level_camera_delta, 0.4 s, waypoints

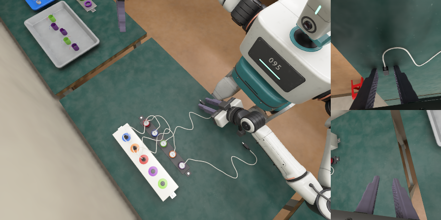R -197 591 587, -11 89 -43, -32 38 87, 30. L 176 765 295, -46 71 54, -76 0 -65, 36. Base. Camera 1562, -1 95 33, 100 1 0

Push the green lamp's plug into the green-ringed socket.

L500500500500500500464 B500500500
